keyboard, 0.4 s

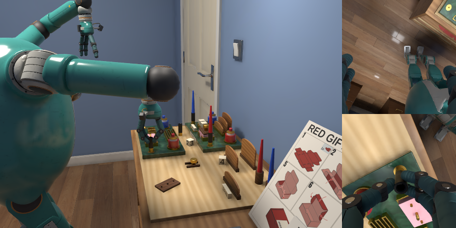R -88 421 996, -1 100 0, -97 -1 25, 7, tips 0 -12 144, 12 11 145, -12 12 146. L -392 124 1352, 0 100 -1, 62 -1 -78, 126, tips 0 75 145, 12 -74 147, -12 -74 147. Base. Camera 507, -1 31 95, 100 3 0

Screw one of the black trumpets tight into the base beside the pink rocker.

R> a1 s1 e47 x7 thumb 0 -2 1 index 0 0 1
